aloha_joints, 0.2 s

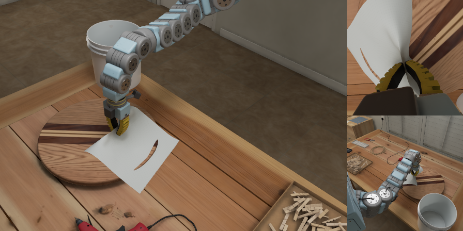R joints 110 24 -29 5 -15 -32 1, 367 -619 93, 3 -4 -100, -85 -53 0, 3. Torso joints 292. Base. Camera 1261 -826 979, -68 32 -66, 40 92 4
[1.921, 0.419, -0.500, 0.090, -0.265, -0.566, 0.024, 0.04, 0.292, 0.000, 0.000, 0.000]

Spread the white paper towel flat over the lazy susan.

[1.932, 0.433, -0.455, 0.082, -0.215, -0.551, -0.075, 0.06, 0.292, 0.000, 0.000, 0.000]
